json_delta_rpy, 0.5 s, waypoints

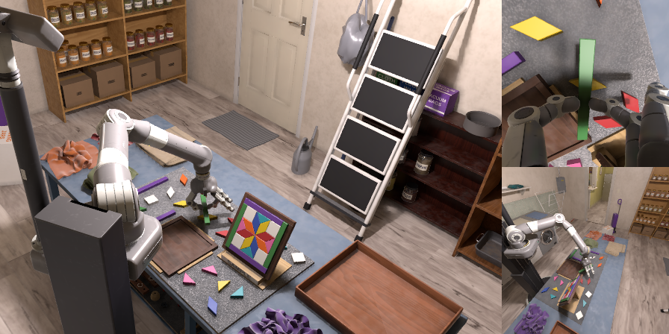R 654 -15 83, 4 -5 -100, 51 -86 7, 14, tips 0 -21 158, 30 112 167, 0 16 160, -30 112 167. Base. Camera -834 -675 1435, 79 25 -57, 34 -94 6

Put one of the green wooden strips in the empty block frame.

{"arm": {"position": {"x": -130.8, "y": 36.9, "z": -2.4}, "rotation": {"roll": -0.2, "pitch": 0.5, "yaw": -34.5}, "grip": 0.00, "thumb": {"thumb_x": 0.0, "thumb_y": 2.0, "thumb_z": -1.4}, "index": {"index_x": 0.0, "index_y": 2.1, "index_z": -1.7}, "middle": {"middle_x": 0.0, "middle_y": -4.2, "middle_z": -1.9}, "ring": {"ring_x": 0.0, "ring_y": 2.1, "ring_z": -1.7}}}
